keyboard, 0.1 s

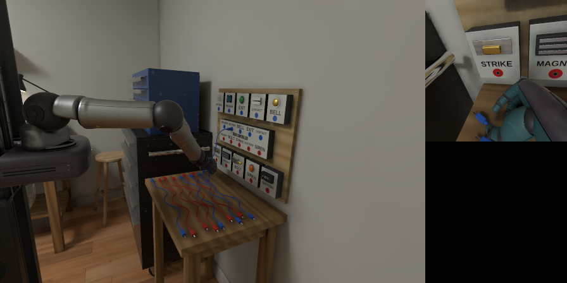R -27 418 1118, -30 70 65, 91 0 41, 10, tips 15 29 124, 15 65 125, 7 43 74, -10 40 66, -21 40 59. Base. Camera 456, 1 23 97, 100 -4 0

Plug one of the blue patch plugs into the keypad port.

-
